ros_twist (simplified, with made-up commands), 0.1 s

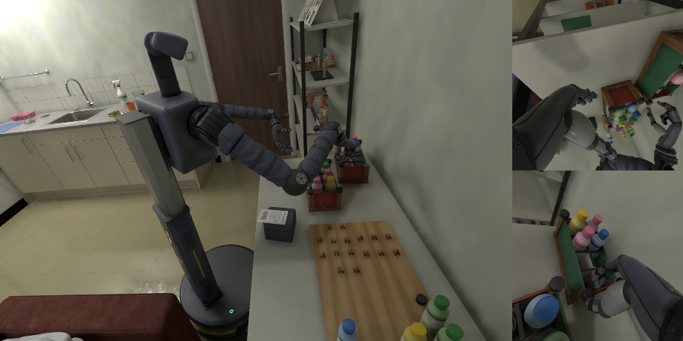R 608 -390 938, 0 0 -100, 99 -10 0, 32, tips 16 23 125, 24 70 125, 6 70 125, -10 40 66, -21 39 59. L 574 -93 973, -28 -96 7, 9 5 99, 96, tips 15 12 123, 21 -106 124, 4 -106 125, -13 -107 122, -28 -104 102. Base. Camera -310 -907 1572, 51 67 -54, 73 -67 -13

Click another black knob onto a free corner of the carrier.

right_twist: {linear: {x: -0.007, y: -0.004, z: -0.046}, angular: {x: 0.00, y: 0.00, z: 0.00}}
right_gripper: {position: 0.032}
right_thumb: {thumb_x: 0.000, thumb_y: 0.000, thumb_z: 0.000}
right_index: {index_x: 0.000, index_y: 0.000, index_z: 0.000}
right_middle: {middle_x: 0.000, middle_y: 0.000, middle_z: 0.000}
right_ring: {ring_x: 0.000, ring_y: 0.000, ring_z: 0.000}
right_little: {little_x: 0.000, little_y: 0.000, little_z: 0.000}
left_twist: {linear: {x: 0.000, y: 0.000, z: 0.000}, angular: {x: 0.00, y: 0.00, z: 0.00}}
left_gripper: {position: 0.096}
left_thumb: {thumb_x: 0.000, thumb_y: 0.000, thumb_z: 0.000}
left_index: {index_x: 0.000, index_y: 0.000, index_z: 0.000}
left_middle: {middle_x: 0.000, middle_y: 0.000, middle_z: 0.000}
left_ring: {ring_x: 0.000, ring_y: 0.000, ring_z: 0.000}
left_little: {little_x: 0.000, little_y: 0.000, little_z: 0.000}
cmd_vel: {linear: {x: 0.000, y: 0.000}, angular: {z: 0.00}}
